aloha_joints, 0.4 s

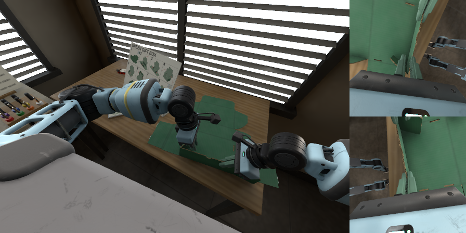R joints 104 43 -99 117 85 -50 -20, 415 -71 67, 0 50 -87, 100 3 2, 3. L joints 95 32 -78 114 78 -82 -8, 425 51 106, 1 -27 -96, -100 -3 0, 13. Torso joints 429. Base. Head 22 48. Camera 174 29 537, 62 25 -74, 37 -93 0
[1.657, 0.557, -1.363, 1.997, 1.362, -1.435, -0.145, 0.12, 1.815, 0.758, -1.734, 2.050, 1.481, -0.877, -0.347, 0.02, 0.429, 0.000, 0.000, 0.000, 0.383, 0.839]

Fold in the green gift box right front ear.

[1.611, 0.594, -1.326, 2.074, 1.354, -1.361, -0.110, 0.41, 1.812, 0.760, -1.734, 2.048, 1.482, -0.872, -0.350, 0.00, 0.429, 0.000, 0.000, 0.000, 0.383, 0.839]
